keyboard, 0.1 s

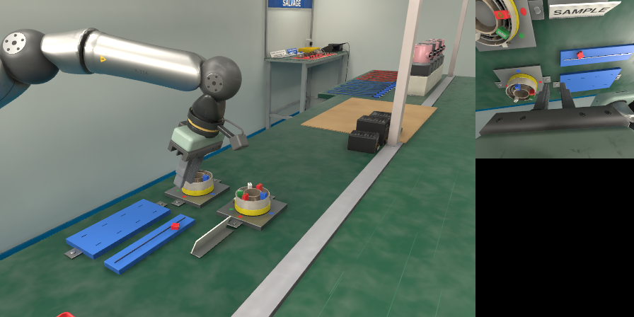R -113 306 652, -36 92 13, -54 -9 -84, 21. Base. Camera 386, -1 37 93, 100 1 0

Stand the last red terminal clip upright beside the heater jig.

> a1 s10 i1 q3 j1
